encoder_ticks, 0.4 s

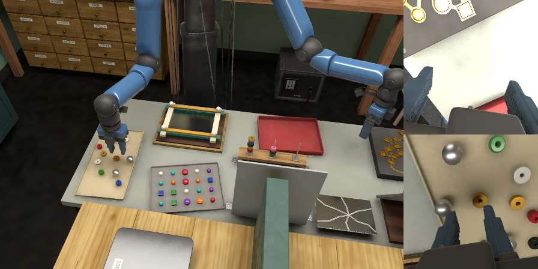R joints 29 5 100 1 -105 -10, 432 -402 63, 0 0 -100, -33 -94 -1, 34. L joints 35 34 71 1 -104 0, 547 529 137, 0 0 -100, 57 -82 1, 94. Torso joints 794. Base. Camera 1338 -244 1078, -67 12 -73, 17 99 0
2378,2109,3189,2055,853,1938,34,2444,2437,2854,2056,860,2052,94,794,0,0,2048

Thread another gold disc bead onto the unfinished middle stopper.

2402,2112,3163,2052,879,1913,34,2444,2437,2854,2056,860,2052,94,794,0,0,2048
